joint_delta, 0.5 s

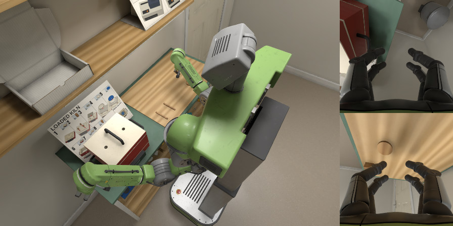R joints 17 -21 79 57 20 -124 2, 483 -424 127, 10 -44 -89, 96 28 -3, 40, tips 19 -28 147, 18 28 147, -18 28 147, -18 -28 147. L joints 51 -26 88 68 71 -145 -59, 390 497 210, 36 11 -93, -30 95 0, 49, tips 19 33 147, 18 -33 146, -18 -32 146, -18 33 147. Torso joints 764. Base. Camera -68 457 1116, 35 -45 -82, -81 -58 -3

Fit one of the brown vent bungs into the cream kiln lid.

R642529429509405622427500t500500500i500500500m500500500r500500500 L500500500500500500500501t500500500i500500500m500500500r500500500 B500500500
